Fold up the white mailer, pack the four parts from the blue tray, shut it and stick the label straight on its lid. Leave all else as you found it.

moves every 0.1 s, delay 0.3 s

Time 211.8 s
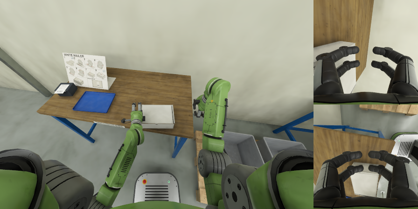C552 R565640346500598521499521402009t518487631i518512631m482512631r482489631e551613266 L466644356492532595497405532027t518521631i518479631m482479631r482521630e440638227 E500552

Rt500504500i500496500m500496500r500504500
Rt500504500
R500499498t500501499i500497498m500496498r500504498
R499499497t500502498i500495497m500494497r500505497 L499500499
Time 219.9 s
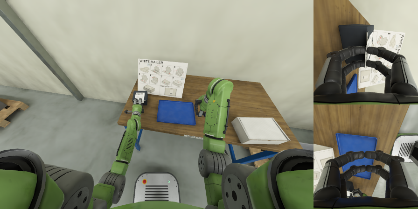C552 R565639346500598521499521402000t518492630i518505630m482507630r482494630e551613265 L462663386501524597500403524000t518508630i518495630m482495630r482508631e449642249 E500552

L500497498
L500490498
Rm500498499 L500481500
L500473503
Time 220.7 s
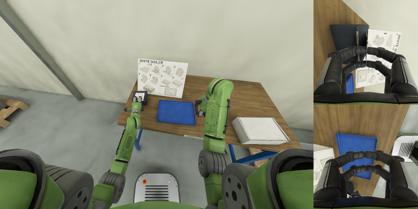C552 R565639346500598521499521402000t518492630i518505630m482507630r482494630e551613265 L462655387501524597500403524000t518507630i518496630m482495630r482507631e449640251 E500552

L499465517
L500469512
L500480506
hold
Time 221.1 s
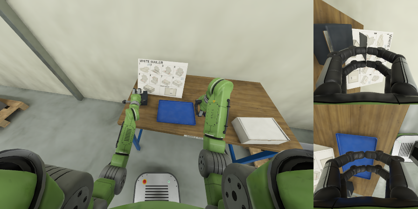C552 R565639346500598521499521402000t518492630i518505630m482507630r482494630e551613265 L462642394500524597500403524000t518507630i518496630m482495630r482507631e450638257 E500552

hold
hold
hold
B499497500
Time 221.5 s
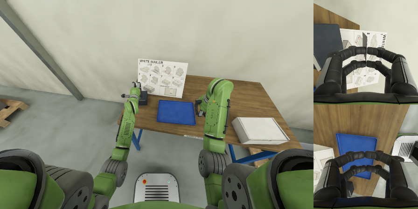C552 R565639346500598521499521402000t518492630i518505630m482507630r482494630e551613265 L462634397500524597500403524000t518507630i518496630m482495630r482507631e450636262 E500552

B498492500
B497486500
B495481500
B493475500
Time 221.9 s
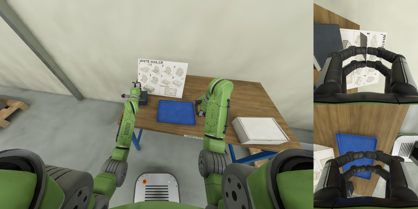C552 R566639346500598521499521402000t518492630i518505630m482507630r482494630e551613265 L462634397500524597500403524000t518507630i518496630m482495630r482507631e451636262 E500552

B492469500
B491464499
B490459499
B488454499
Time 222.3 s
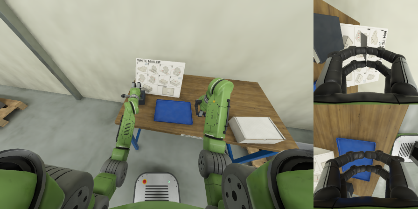C552 R566639345501598521499521402000t518492630i518505630m482507630r482494630e552613264 L463634397501524597500403524000t518507630i518496630m482495630r482507631e451636261 E500552

B487450500
B486446500
Rr500501499 B486442500
B485439499
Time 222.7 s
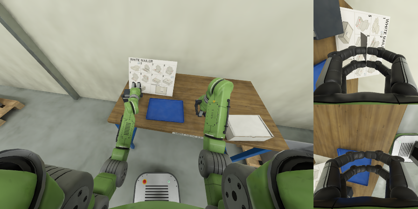C552 R566639345501598521499521402000t518492630i518505630m482507630r482494630e554613264 L463634397501524597500403524000t518507630i518496630m482495630r482507631e454636261 E500552

B483436499
Rr500502499 B483434499
B483432500
B482430500
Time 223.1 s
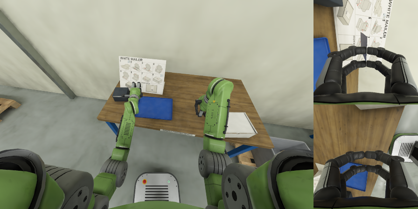C552 R566639346501598521499521402000t518492630i518505630m482507630r482493630e555613264 L462634397501524597500403524000t518507630i518496630m482495630r482507631e454636261 E500552

B481429500
B482429499
Lt501486490m500522483r500475479 B482429499
B482429499
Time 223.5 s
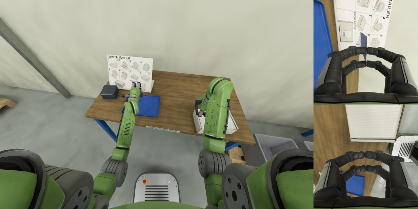C552 R566639346500598521499521402000t518492630i518505630m482507630r482493630e555613264 L462634397501524597500403524000t518507630i518496630m482495630r482507631e454636261 E500552

B482430500
B483432499
B483434499
B483436499
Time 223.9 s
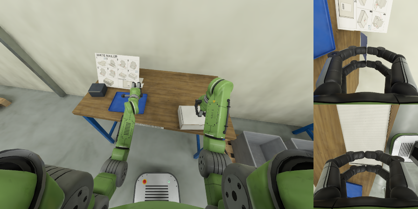C552 R565639346500598521499521402000t518492630i518505630m482507630r482493630e551613265 L462634397500524597500403524000t519507630i518496630m482495630r482507631e450636262 E500552

Rr500503499 B484438500
B485442500
B486446500
B487450499
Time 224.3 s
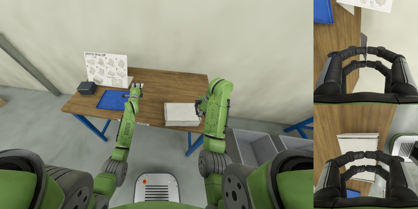C552 R565639346500598521499521402000t518492630i518505630m482507630r482493630e554613264 L462634397500524597500403524000t519507630i518496630m482495630r482507631e453636261 E500552

B489454499
B490459500
B491464500
B492469500
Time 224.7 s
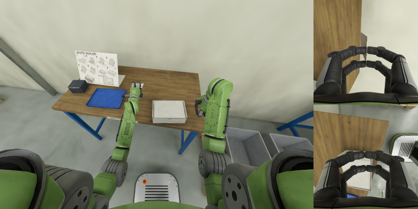C552 R565639346500598521498521402000t518492630i518505630m482507630r482494630e552613265 L462634397500524597500403524000t519507630i518496630m482495630r482507631e452636262 E500552

Rr500502499 B493474499
B495480500
B496486500
B498492500
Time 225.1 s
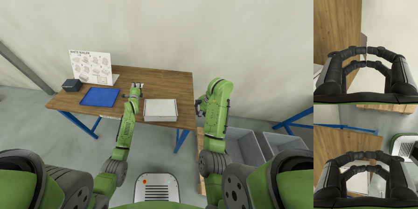C552 R565639346500598521498521402000t518492630i518505630m482507630r482494630e550613265 L462634397500524597500403524000t519507630i518496630m482495630r482507631e449636262 E500552

hold
hold
Li500522483r500474478
hold
